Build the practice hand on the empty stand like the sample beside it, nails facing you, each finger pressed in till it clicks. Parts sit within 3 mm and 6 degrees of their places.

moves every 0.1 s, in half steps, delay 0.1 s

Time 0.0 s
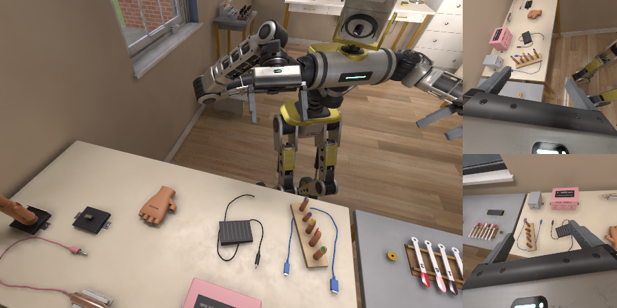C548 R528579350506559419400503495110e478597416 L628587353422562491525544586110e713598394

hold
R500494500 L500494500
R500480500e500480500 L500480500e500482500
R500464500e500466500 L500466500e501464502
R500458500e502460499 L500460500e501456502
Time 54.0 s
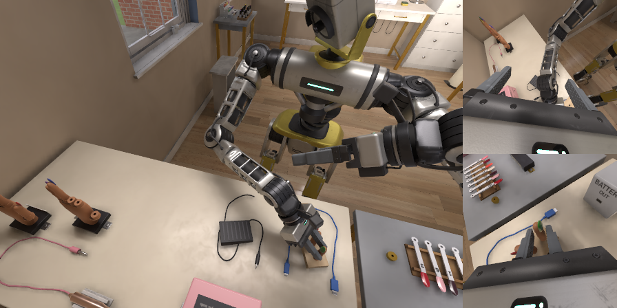C548 R562651297559564452437500422025e489625383 L538578322432563539572544555110e632589304

hold
R500500500
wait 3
R500496500
R500490500
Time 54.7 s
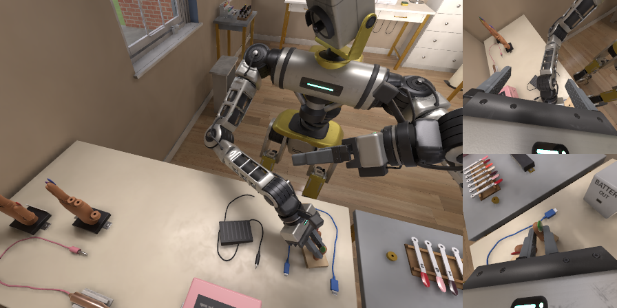C548 R562651297559564452437500422016e489625383 L538578322432563539572544555110e632589304

R500478500
R500462500
R491452501499502498500
R479450504499508498500
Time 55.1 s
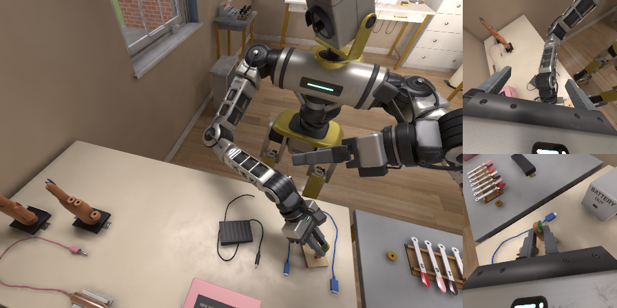C548 R562645298559564452437500422016e488623382 L538578322432562539572544555110e632589304

R455458507500518500500
R427468512502528499500
R408476514502536499500
R397482516500540500500
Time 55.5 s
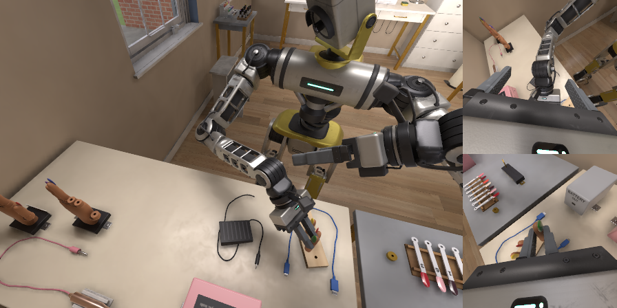C548 R550636299551564443425501434016e482621385 L538578322432562539572544555110e632589304

R396484517500540500500
R394482518500540500500
R394482518500542500500
R393482516500542500500
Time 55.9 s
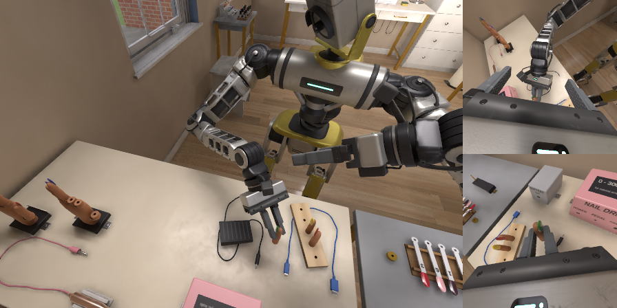C548 R527632303532564430409501459016e472621397 L538578322432562539572544555110e632589304

R392484519500542500500
R392484519500542500500
R393484521501540502500
R393482521501540502500
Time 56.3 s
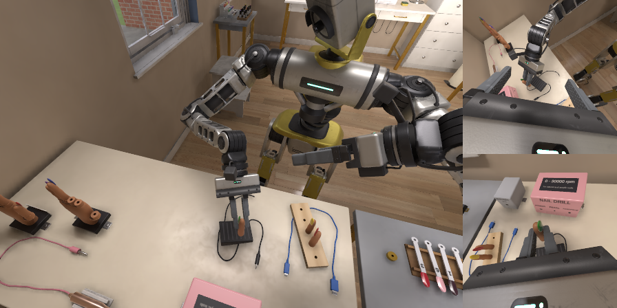C548 R503629307508564423401501490016e466620407 L538578322432562539572544555110e632589304

R391482522500542500500
R391484522500542500500
R393484524500542500500
R393482524500542500500
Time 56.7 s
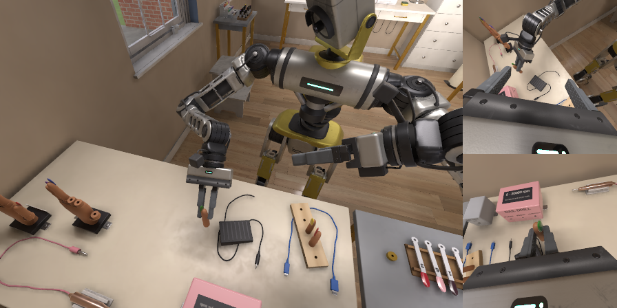C548 R480625312485564425402501521016e462617414 L538578322432562539572544555110e632589304

R394482525500542500500
R392482526500542500500
R392482526500542500500
R394482525500540500500
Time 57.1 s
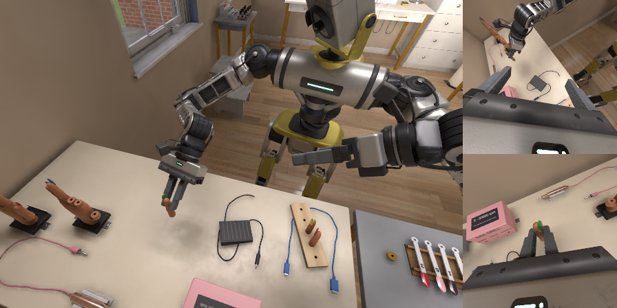C548 R456621317462564433414502550016e459614418 L538578322432562539572544555110e632589304

R395482527501540502500
R395482527501542502500
R396482529500542500500
R397482528500542500500e490474487
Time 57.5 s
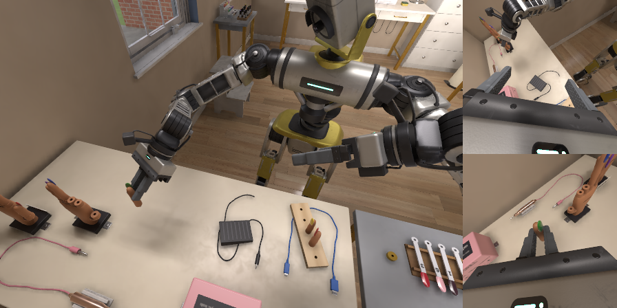C548 R433617323444564448433501574016e458611418 L538578322432563539572544555110e632589304

R397482528500542500500e484458489
R396482529500540500500e483450487
R398482529500540500500e486450485
R403484529500538500500e487446480
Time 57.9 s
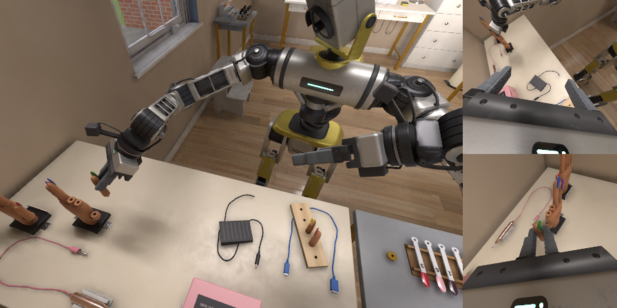C548 R410613329431565468459501591016e455603415 L538578322432563539572544555110e632589304

R414490524500530500500e491454482
R432498518500520500500e495466489
R453506512500510500500e496478490
R473506505e499490498
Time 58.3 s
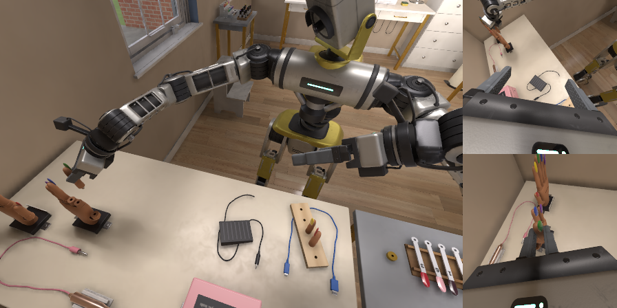C548 R393612334426565483478501598016e453594411 L538578322432563539572544555110e632589304

R489504502
R497500499
R500500500
hold
hold
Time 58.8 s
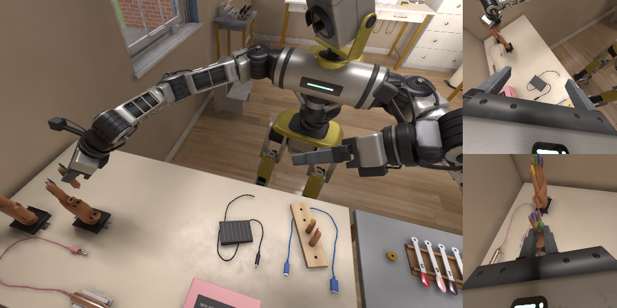C548 R391612334426565483478501598016e453592411 L538578322432562539572544555110e632589304

hold
R496500490
R491500482501500502500
R488502472
R486502469e509482464
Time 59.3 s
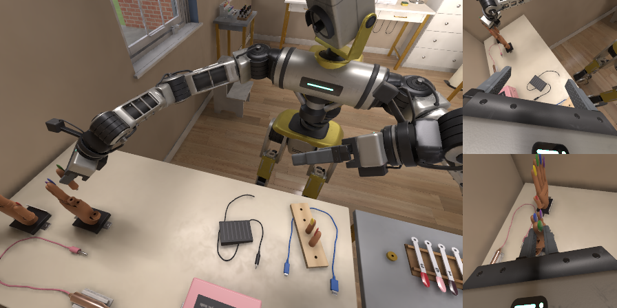C548 R390613332426565483478501598016e453592409 L538578322432563539572544555110e632589304

R486502473e507478473
R491506485e504486484
R496512493e501494495
R499516498e499498498
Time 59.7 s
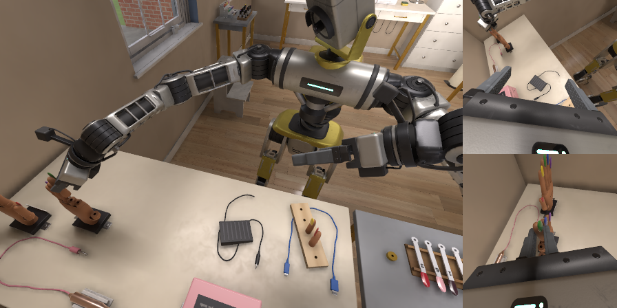C548 R387614327425564483479501598016e455589402 L538578322432563539572544555110e632589304

R500520500
R500520500
R500518500
R500512500
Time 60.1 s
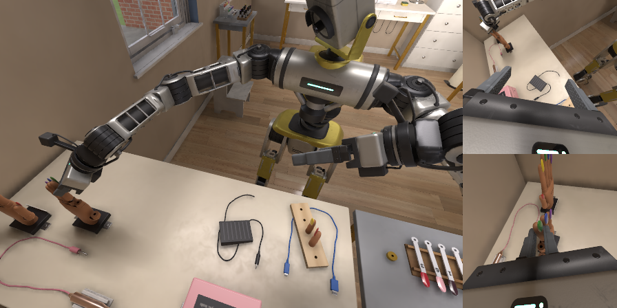C548 R387617327425564483478501598016e455589402 L538578322432563539572544555110e632589304

hold
R500504500
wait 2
R500510500
R498514501
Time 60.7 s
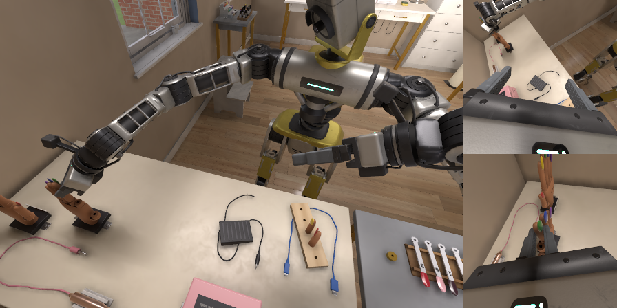C548 R387618327425564483479501598016e455590402 L539578322432562539572544555110e632589304

R497522499
R496530500
R496532500
hold
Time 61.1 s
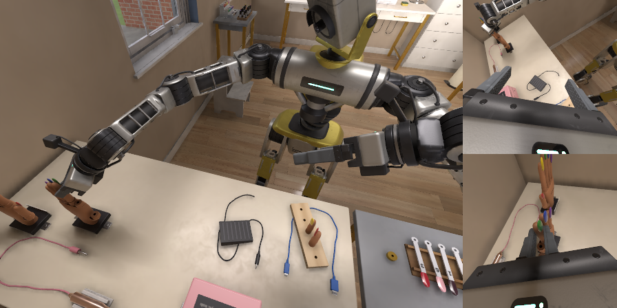C548 R387619327424563482478501598016e455590403 L539577322432562539571544555110e632589304

R497524499
R498516501
R500510500
R500506500
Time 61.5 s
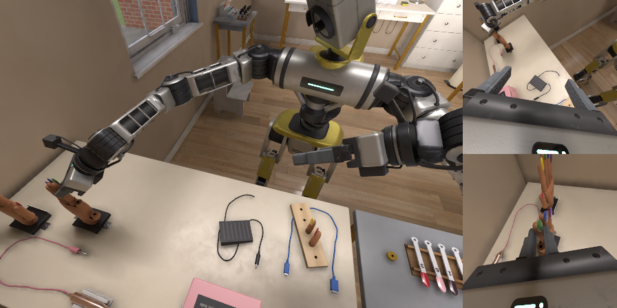C548 R387618327424563483478501598016e455590403 L539578322432562539572544555110e632589304

R500504500
hold
hold
R501500502
R501496502
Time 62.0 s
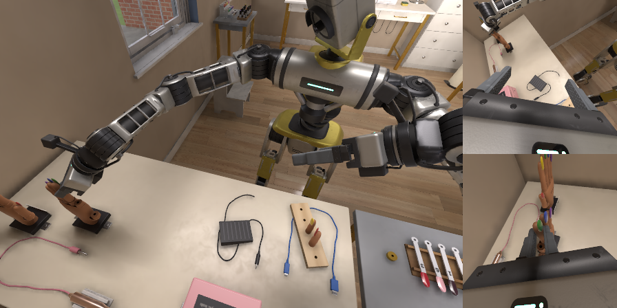C548 R387618327425564483478501598016e455590403 L539578322432562539572544555110e632589304

R500494500
R500492500
R500494500
hold
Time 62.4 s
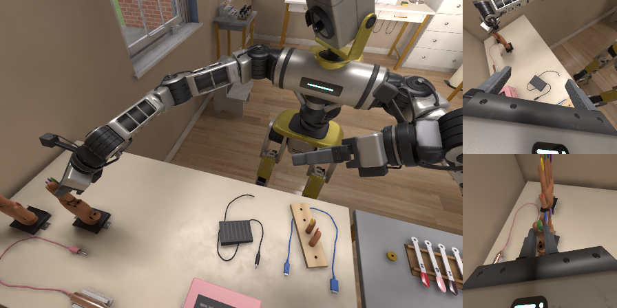C548 R387617327425564483478501598016e455589403 L538578322432563539572544555110e631589304

hold
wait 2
R500506500
R500512500
R499518498
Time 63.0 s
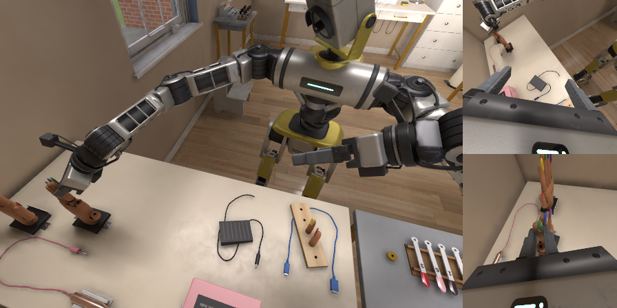C548 R387618327425564483478501598016e455589403 L538578322432563539572544555110e631589304

R497520499
R497530499
R496538500
R496540500
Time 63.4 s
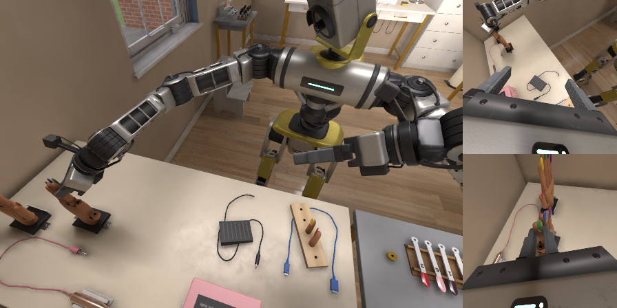C548 R387619327424563482479501598016e455590402 L539577322432562539571544555110e632589304

hold
R497528499
R498516501
R500510500
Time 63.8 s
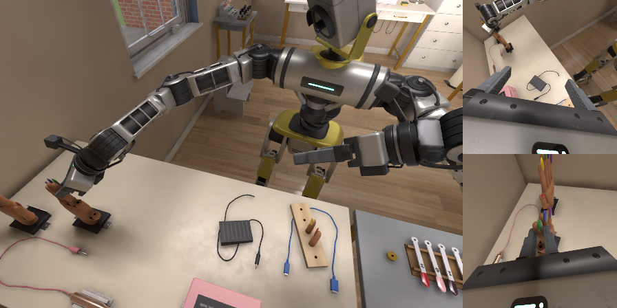C548 R387619326424562482478501598016e455591403 L539578322432562539571544555110e632589304

R500504500
R501502502
hold
hold
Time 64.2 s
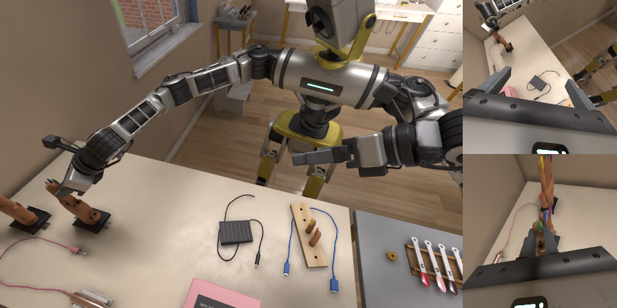C548 R387619327425564483478501598016e455590403 L538578322432563539572544555110e631589304

R500502500
hold
hold
R500502500502500499510
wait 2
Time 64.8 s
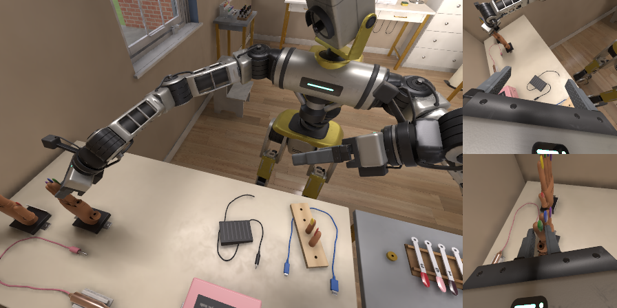C548 R387619327425564483479501598026e455590403 L538578322432562539572544555110e631589304

hold
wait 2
R508500502
R521500504
R539500507500498500500
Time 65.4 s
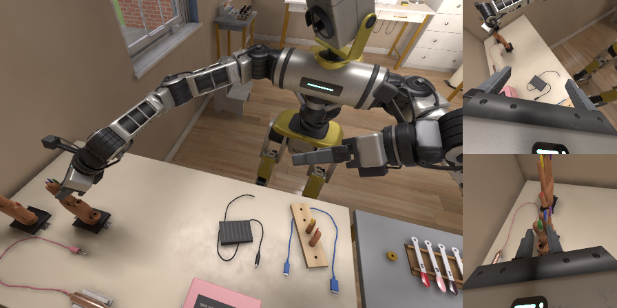C548 R388619327425564483478501598026e455590403 L538578322432563539572544555110e631589304

R560502506500492500500
R578506501500484500500
R593508495500474500500
R604510490500466500500
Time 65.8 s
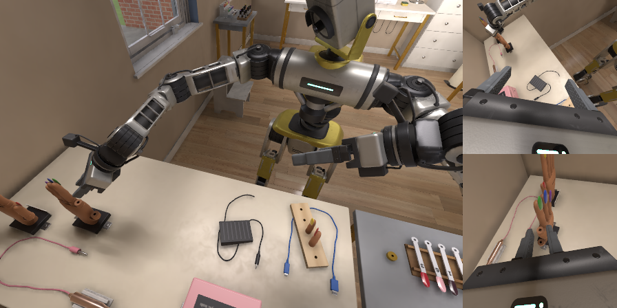C548 R400619328426564478472501596026e453592410 L538578322432562539572544555110e632589304

R609512487500462500500
R611512486500462500500
R614512487502462499500
R614512487502462499500e497500518
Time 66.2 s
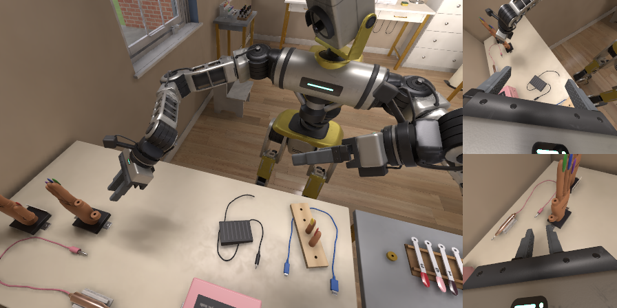C548 R423621326434563460448501586026e451594419 L538578322432562539572544555110e632589304

R612512488500462500500
R612512488500462500500
R614512487500462500500
R614512487500462500500
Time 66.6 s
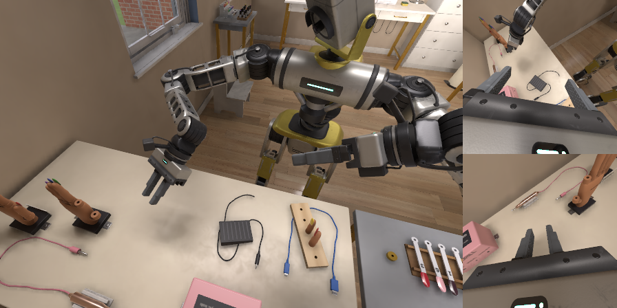C548 R447624323448563443426500568026e451595422 L538578322432563539572544555110e631589304

R615512488500462500500
R613512489502462499500e504506484
R613510489500462500500
R613510489501462502500
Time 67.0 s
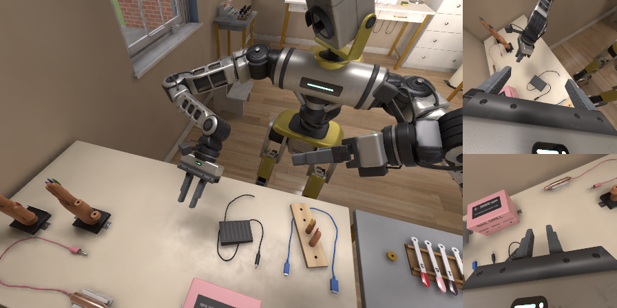C548 R472626321466564431410500544026e452598419 L538578322432563539572544555110e631589304

R614512491501462502500
R614512491500460500500
R615512493500462500500e514512461
R613512494502462499500
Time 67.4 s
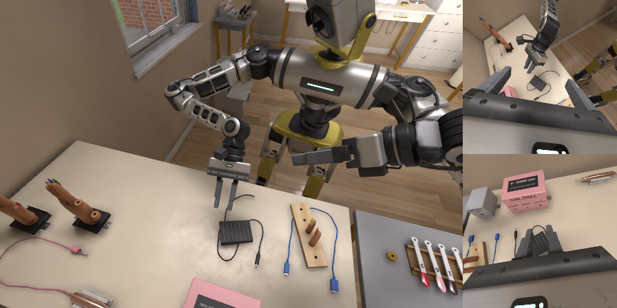C548 R497629319486563424401498517026e455601412 L538578322432563539572544555110e632589304

R613510494500462500500
R613510494500462500500
R613510494500462500500e529514447
R613512494500462500500e531506443
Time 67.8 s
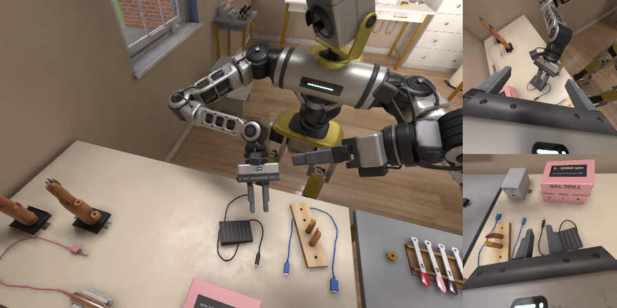C548 R522631318508564423401498488026e460605402 L538578322432563539572544555110e632589304

R615512496500462500500
R611510498500464500500
R604510497500464500500
R585508497500470500500
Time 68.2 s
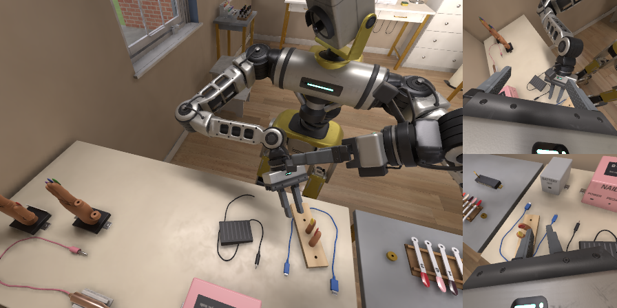C548 R547633317529564428408498461026e468607390 L538578322432563539572544555110e631589304

R556504499502482499500
R529502501502490499500
R512500500500496500500
R502500499
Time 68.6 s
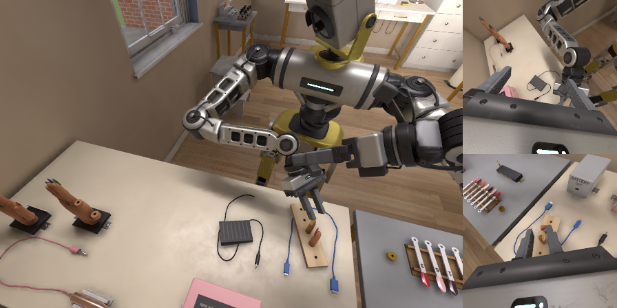C548 R560635317540564434415498447026e473608383 L538578322432563539572544555110e631589304

hold
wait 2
R500506500
R500514500
R500530500500498500500e500510507
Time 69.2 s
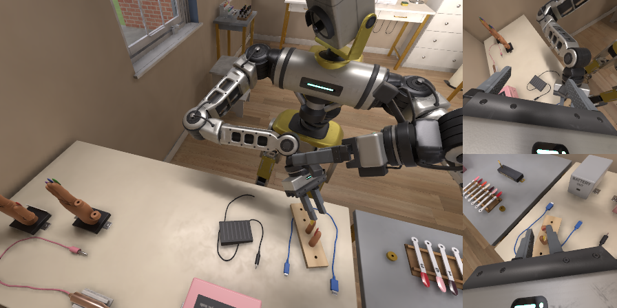C548 R561635317540564434415498447026e474608383 L538578322432563539572544555110e632589304

R501546502e502516511
R501554502
R500556500
R499548498
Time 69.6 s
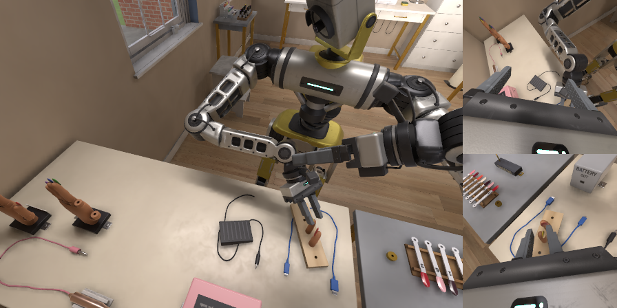C548 R561644317540564435416498446026e474612385 L538578322432562539572544555110e632589304

R499536498
R500522500
R500510500
R500504500
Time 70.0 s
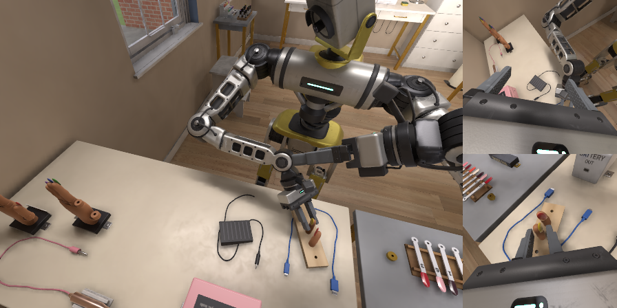C548 R561652317540564435416498446026e475616388 L538578322432563539572544555110e632589304

hold
hold
hold
R500500500500500500474
hold
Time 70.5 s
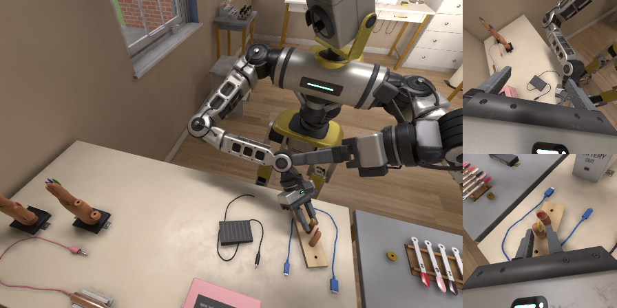C548 R561653317540564435416498446026e476616388 L538578322432563539572544555110e632589304

hold
hold
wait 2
R502496499
R502490499
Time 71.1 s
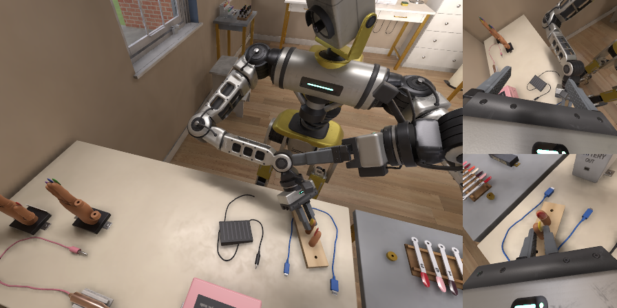C548 R561653317540564435416498446016e476617388 L538578322432563539572544555110e632589304

R500476500
R498460501e493476488
R491450501500504500500e488470488
R478448499500508500500
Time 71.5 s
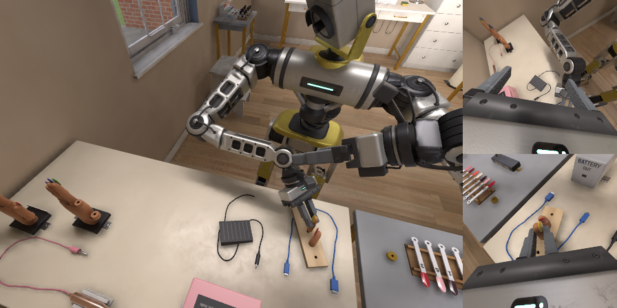C548 R560646317540564434416498446016e475614386 L538578322432563539572544555110e632589304

R453452500500516500500
R427456503500528500500
R404462505500536500500
R395464505500538500500e461480540
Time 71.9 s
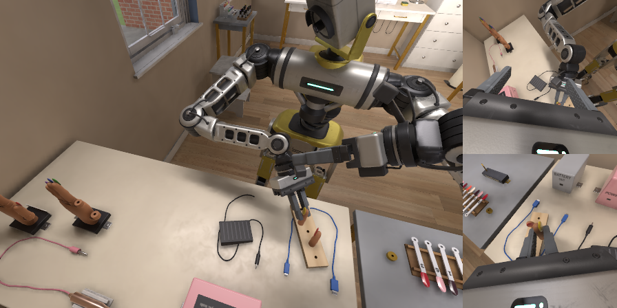C548 R548636317529564429408498460016e470609389 L538578322432562539572544555110e632589304

R393466505500540500500e463476539
R391468506500542500500e467476539
R391468506500542500500
R391470506500540500500
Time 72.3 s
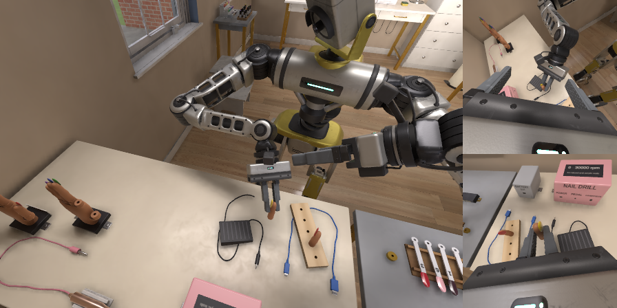C548 R525629318507564424401498490016e462605398 L538578322432562539572544555110e632589304

R392472507500540500500
R390474509500540500500
R390474509501540502500
R390476509501540502500e483476529
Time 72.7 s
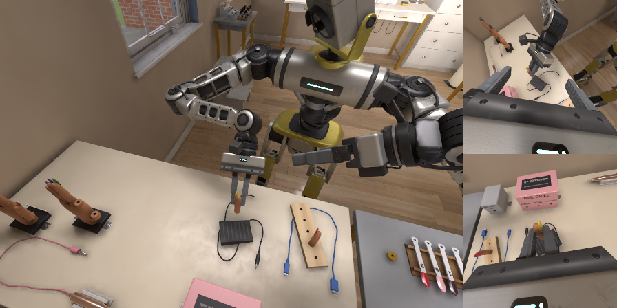C548 R501623320484564425402499520016e456601406 L538578322432562539572544555110e632589304

R391478510500542500500e484478528
R391480513498542501500e490482525
R391482513498542501500e490484522
R390484511500542500500
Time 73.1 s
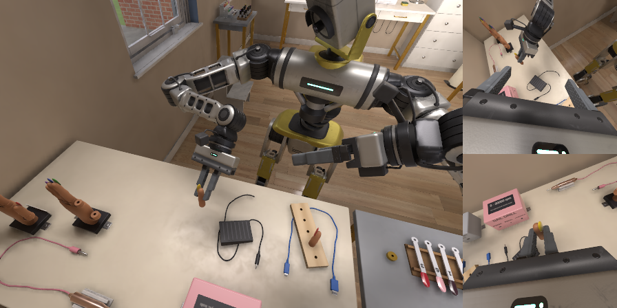C548 R477618322462564433413498549016e453596413 L538578322432562539572544555110e632589304

R388486512500542500500
R389488514500542500500
R387488515500542500500
R389492514500542500500
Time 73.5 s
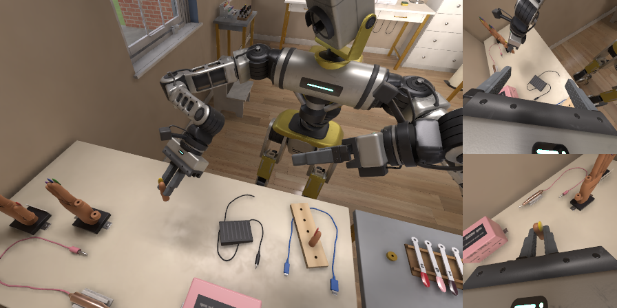C548 R453615325443564449432499574016e452594416 L538578322432563539572544555110e631589304

R390494516500542500500
R393496516500542500500
R393496516501542502500
R393496516499542503500
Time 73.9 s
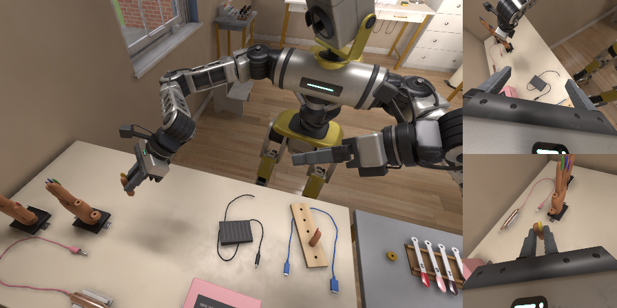C548 R429614328430565469459499591016e452593415 L538578322432563539572544555110e631589304

R396498514498542501500
R398502513500540500500e509482464
R410504510500530500500e506472468
R428506509498520501500e504478476
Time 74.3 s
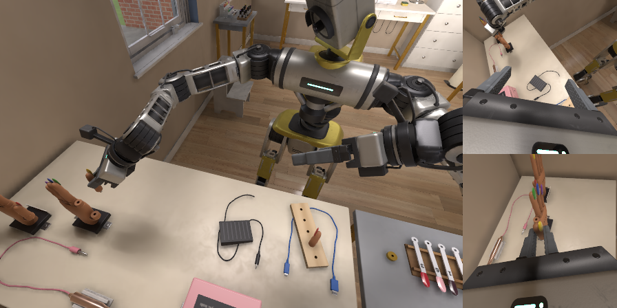C548 R406614331424565492488499599016e453591408 L538578322432563539572544555110e631589304

R449508505498510501500
R472508501
R487504498501500502500
hold
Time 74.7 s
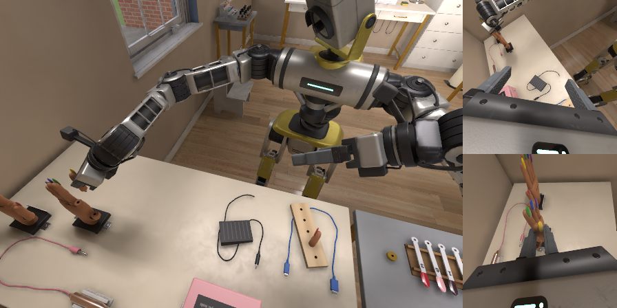C548 R396615332424564497495499600016e454588404 L538578322432563539572544555110e632589304

hold
hold
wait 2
R498500492
R492500484
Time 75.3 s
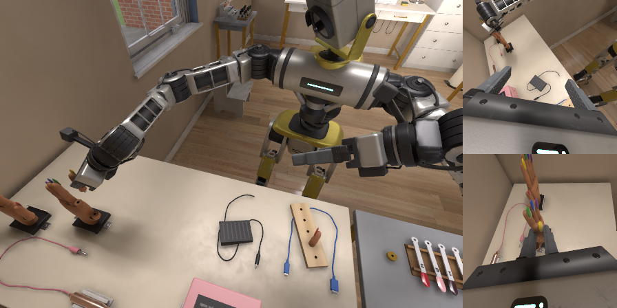C548 R396616332423564497495499600016e454588404 L538578322432563539572544555110e632589304

R487500475502500499500e511482465
R484502470503500501500e516480462
R487502475e515490467
R492508484e511498479
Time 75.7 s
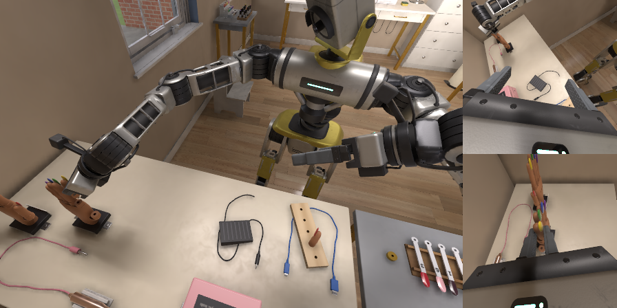C548 R393616326423564498495498600016e457585397 L538578322432563539572544555110e631589304

R496512493e505498492
R499516498e500498496
R500518500
R500520500
